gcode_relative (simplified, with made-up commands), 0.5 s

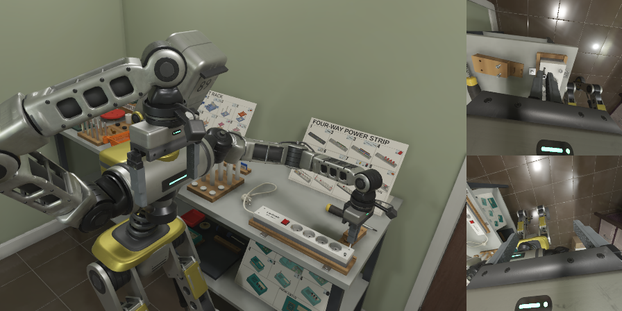R 282 -192 471, 0 0 -100, 0 -100 0, 110. L 487 378 100, 0 0 -100, -14 -99 0, 8. Base. Camera 673 -543 793, -52 72 -45, 79 61 5

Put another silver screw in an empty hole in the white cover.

T2 G91 G1 X-0.1 Y-0.1 Z-10.0 A-0.2 B-0.7 C0.0 S0.0
